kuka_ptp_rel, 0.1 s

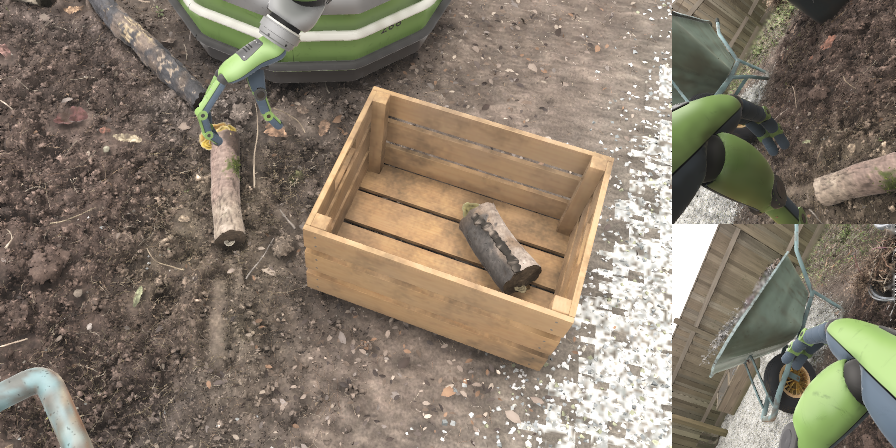R joints 11 67 6 89 -84 -57 113, 691 19 530, -19 98 1, 97 19 -13, 118, tips 15 -28 141, 23 110 144, 6 110 144. L joints 37 77 -16 130 -20 -89 -42, 364 411 197, 23 34 -91, -97 12 -20, 92, tips 15 13 143, 23 -94 144, 6 -94 144. Torso joints 104. Camera 626 1106 1096, -27 -44 -85, -85 53 0

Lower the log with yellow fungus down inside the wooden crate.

L: PTP_REL {A1 -1.16, A2 2.17, A3 -0.26, A4 -2.49, A5 -0.74, A6 1.69, A7 -1.09}
